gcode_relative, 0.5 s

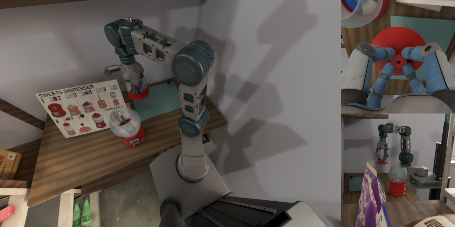R 494 121 272, 0 0 -100, 75 -66 0, 25, tips 0 -21 156, 22 0 157, 0 24 157, -22 0 158. Base. Camera 5 135 706, 51 -22 -83, -39 -92 0

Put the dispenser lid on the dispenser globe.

G91 G1 X-85.7 Y84.4 Z68.5 A0.0 B0.0 C0.0 S10.4
